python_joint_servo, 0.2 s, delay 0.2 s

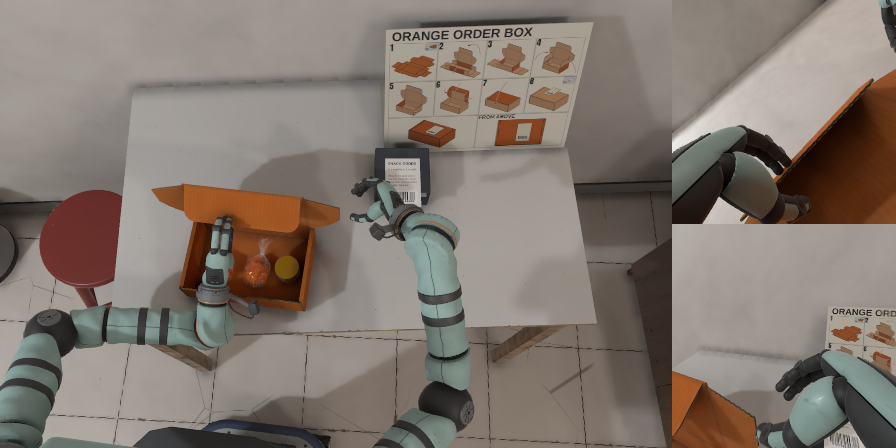R joints 48 43 -4 88 95 -85 62, 615 -223 246, 0 71 -71, 100 0 0, 36, tips 13 15 104, 18 63 105, 3 64 105. L joints 61 28 -82 94 -28 -110 142, 564 23 185, 99 -1 -14, -14 0 -99, 34, tips 13 -18 105, 18 -64 104, 4 -65 103. Torso joints 227. Base. Camera 186 -262 1326, 34 6 -94, 12 -99 -3
right.servo_j([0.843, 0.759, -0.070, 1.544, 1.662, -1.484, 1.077])
right.gripper.move(0.036)
right.move_thumb(0.013, 0.015, 0.104)
right.move_index(0.018, 0.063, 0.105)
right.move_middle(0.003, 0.064, 0.105)
left.servo_j([1.065, 0.485, -1.438, 1.648, -0.493, -1.922, 2.476])
left.gripper.move(0.034)
left.move_thumb(0.013, -0.018, 0.105)
left.move_index(0.018, -0.064, 0.104)
left.move_middle(0.004, -0.065, 0.103)
torso.move(0.227)
base.move(0.000, 0.000, 0.000)

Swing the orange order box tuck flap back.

right.servo_j([0.844, 0.758, -0.071, 1.541, 1.662, -1.484, 1.076])
right.move_middle(0.003, 0.065, 0.105)
left.servo_j([1.066, 0.484, -1.437, 1.645, -0.490, -1.919, 2.477])
left.gripper.move(0.027)
left.move_thumb(0.012, -0.018, 0.105)
left.move_index(0.018, -0.058, 0.106)
left.move_middle(0.004, -0.057, 0.104)
